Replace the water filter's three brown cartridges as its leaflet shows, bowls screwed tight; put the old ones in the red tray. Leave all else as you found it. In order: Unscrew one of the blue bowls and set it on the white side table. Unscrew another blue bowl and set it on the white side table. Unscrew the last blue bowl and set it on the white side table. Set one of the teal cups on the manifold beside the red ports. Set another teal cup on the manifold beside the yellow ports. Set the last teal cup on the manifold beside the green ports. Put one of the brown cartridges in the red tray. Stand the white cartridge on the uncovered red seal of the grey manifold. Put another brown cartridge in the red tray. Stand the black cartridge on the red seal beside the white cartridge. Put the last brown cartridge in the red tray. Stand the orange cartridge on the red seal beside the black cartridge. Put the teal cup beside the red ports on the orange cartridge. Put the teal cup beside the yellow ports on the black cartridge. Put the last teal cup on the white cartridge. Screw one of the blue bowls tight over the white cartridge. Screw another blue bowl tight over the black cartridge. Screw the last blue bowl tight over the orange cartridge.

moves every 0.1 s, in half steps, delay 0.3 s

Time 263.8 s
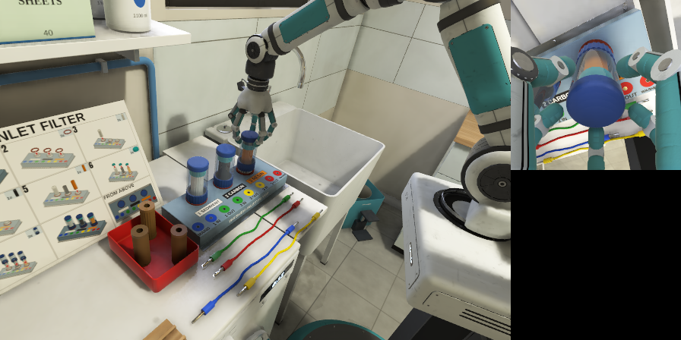C535 R514603452500600500589500454070t500457646i541487646m525535646r475535646l459487647e581487396

R502498498500394500500
R502498500500392500500
R502498500500392500500
R502500500500394502500
R502500498500394502500
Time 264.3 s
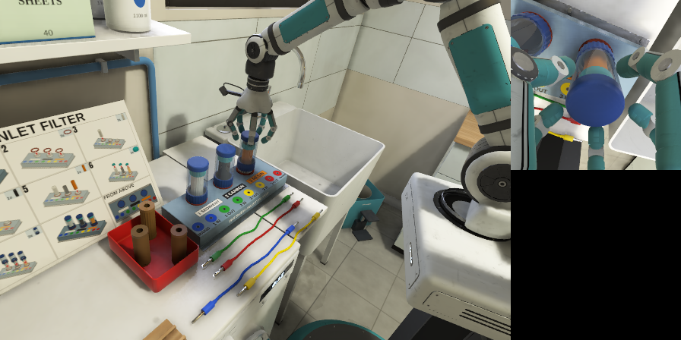C535 R514603452500600500591500541070t500457646i541487646m525535646r475535646l459487647e580487396

R502498498500392500500
R502498500500392500500
R502498500500394500500
R502498500500394500500
R502498498500392500500
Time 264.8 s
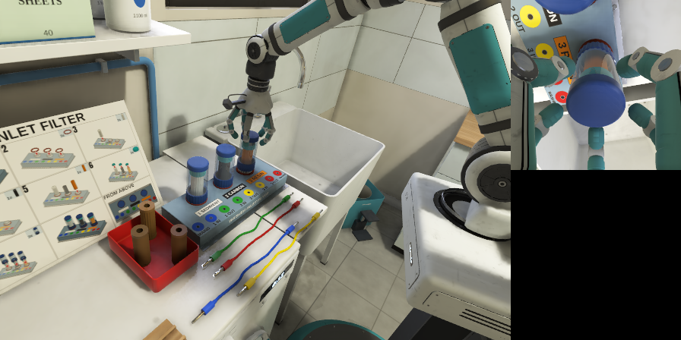C535 R514603452500600500525500597070t500457646i541487646m525535646r475535646l459487647e581486396

R502498498500392500500
R502498498500394500500
R502498500500394500500
R502498500500394500500
R502498500500392500500
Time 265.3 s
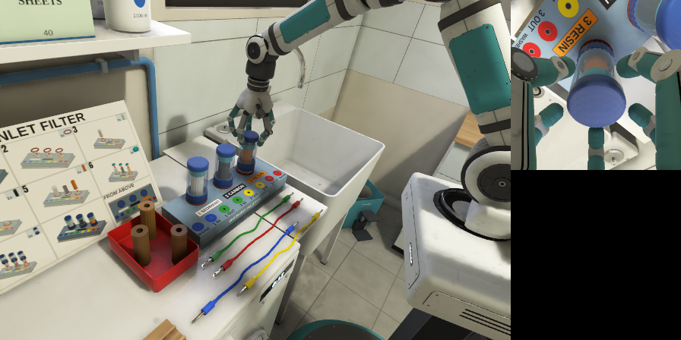C535 R514603452500600500425500566070t500457646i541487646m525535646r475535646l459487647e581486396

R502498498500392500500
R500500498500394500500
R500500498500394500500
R502498500500392500500
R502498500500392500500
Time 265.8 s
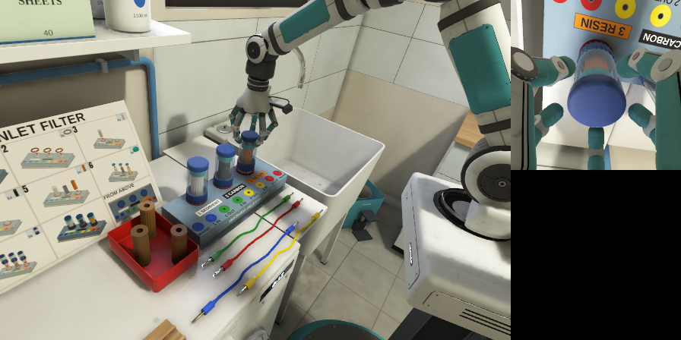C535 R514603452500600500404500474070t500457646i541487646m525535646r475535646l459487647e581487396

R502498500500394500500
R502498498500394500500
R502498498500394502500l501500500
R502498498500392502500t500503500i497501500m498497500r501497500l504501500
R502498500500394500500t500507500i493502500m496494500r503495500l507502500
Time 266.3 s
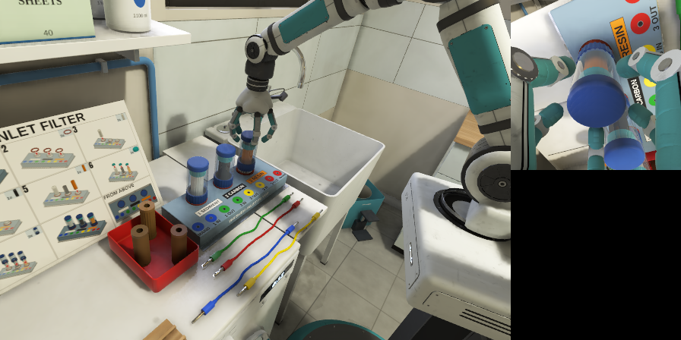C535 R514603452500600500469500405070t500457646i541487646m525535646r475535646l459487647e580487396

R502500500500448500500t500510500i491503500m494492500r505492500l510503500
R502500498500534500500m496494500l504501500
R502500498500590500500t500510497i486504495m491487495r509488495l515505494
R502498500500606500500t500499500i501500500m500499500r500500501l502501500
R502498500500608500500t500505498i494502498m496495498r503496498l506502498
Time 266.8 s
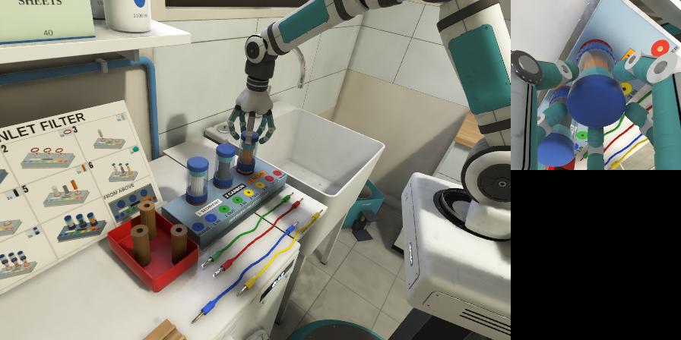C535 R514603452500600500551500414061t500461646i537488646m523532646r477532646l463488647e580487396

R502498500500608500500t500517493i477508490m486481489r513482490l522507490
R502498498500606500500t500529486i463512478m476468477r522469478l537511478
R502498498500606500500t500531482i459514472m474465471r524466473l540512472
R502496498500608500500i460513473m475466473
R502496498500608500500t500530483l539513473
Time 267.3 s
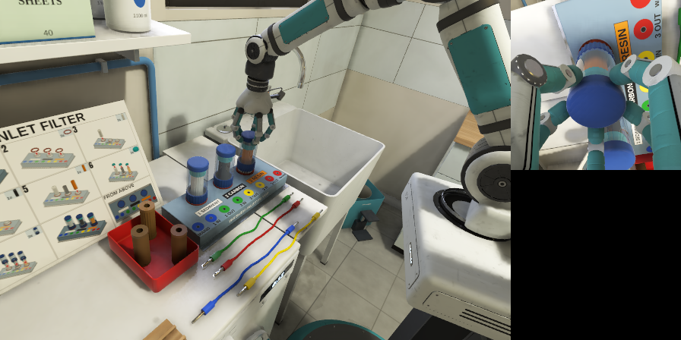C535 R514604452500600500462500408050t500467646i532489646m520527646r481527645l469490646e580487396

R502496500500608500500m477465473
R502494500500608500500
R502496500502608500500
R500496498502608500500
R500494498500606500500
